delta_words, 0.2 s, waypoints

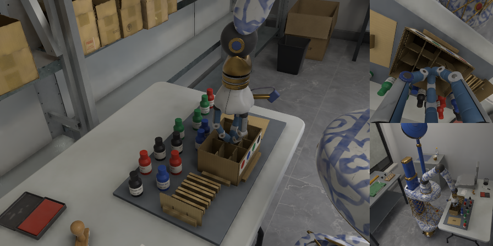R 103 492 619, 0 100 0, -51 0 -86, 0, tips 0 -7 147, 6 4 147, -6 4 147. Base. Camera 1147, -1 59 81, 100 3 0

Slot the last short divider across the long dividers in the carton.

R left 5 up 15 near 7 tipaway 0 open 11t500491500i508504500m493504500 B500500500
